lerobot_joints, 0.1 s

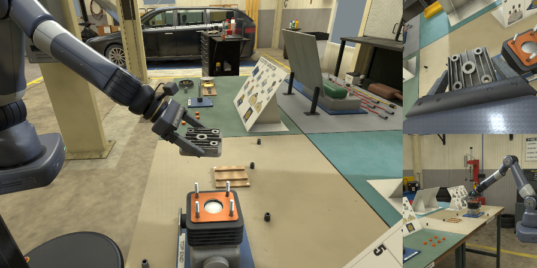R joints 36 39 82 -122 -14 -61, 613 -340 208, 74 -27 -62, -40 -91 -7, 100. Torso joints 540. Base. Camera 460 -865 505, 25 85 -46, 95 -30 -3
{"j1.pos": 35.7, "j2.pos": 39.0, "j3.pos": 82.3, "j4.pos": -122.2, "j5.pos": -14.3, "j6.pos": -61.2, "grip.pos": 91, "t1.pos": 539.8, "forward.pos": 0.0, "left.pos": 0.0, "turn_left.pos": 0.0}

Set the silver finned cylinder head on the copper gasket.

{"j1.pos": 42.2, "j2.pos": 41.4, "j3.pos": 75.3, "j4.pos": -124.0, "j5.pos": -22.3, "j6.pos": -64.6, "grip.pos": 78, "t1.pos": 539.9, "forward.pos": 0.0, "left.pos": 0.0, "turn_left.pos": 0.0}
